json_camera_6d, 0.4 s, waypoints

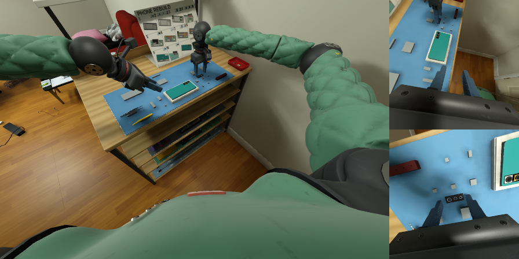R 35 -352 798, 0 55 84, -78 52 -34, 55. L -152 -172 509, 53 7 85, 62 66 -44, 38. Base. Camera 504, 0 -55 -83
{"right": {"position": [0.035, -0.352, 0.798], "rotation": [0.621, 0.656, -0.429, -0.784, 0.518, -0.342], "gripper": 0.055}, "left": {"position": [-0.152, -0.172, 0.509], "rotation": [0.586, -0.751, -0.303, 0.616, 0.657, -0.435], "gripper": 0.038}, "base": [0.000, 0.000, 0.000]}

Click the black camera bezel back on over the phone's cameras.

{"right": {"position": [0.034, -0.343, 0.810], "rotation": [0.620, 0.657, -0.429, -0.785, 0.517, -0.343], "gripper": 0.055}, "left": {"position": [-0.152, -0.172, 0.509], "rotation": [0.586, -0.751, -0.304, 0.616, 0.657, -0.435], "gripper": 0.038}, "base": [0.000, 0.000, 0.000]}
